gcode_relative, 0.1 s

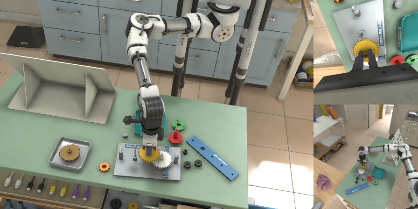R 775 -163 937, 0 -1 -100, -99 -17 0, 15. Base. Camera 1568 -23 2008, -69 -11 -72, -22 97 6

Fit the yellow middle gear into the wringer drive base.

G91 G1 X0.1 Y1.0 Z-7.6 A0.0 B0.0 C0.0 S0.0
